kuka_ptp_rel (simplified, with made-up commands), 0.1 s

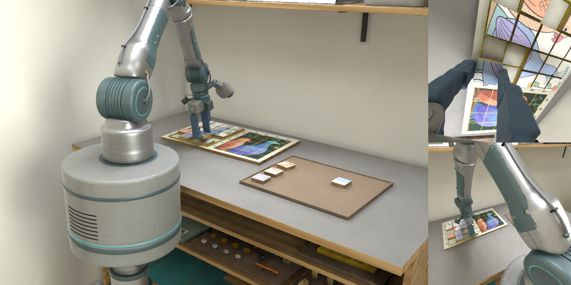R joints -12 38 113 -10 19 115, 572 98 63, 20 -2 -98, 98 -7 20, 46. Torso joints 211. Base. Camera -933 -969 652, 78 53 -33, 56 -83 0

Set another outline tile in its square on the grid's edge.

PTP_REL {A1 -0.99, A2 0.57, A3 -0.89, A4 -0.48, A5 0.40, A6 1.40}
GRIP(39.5)
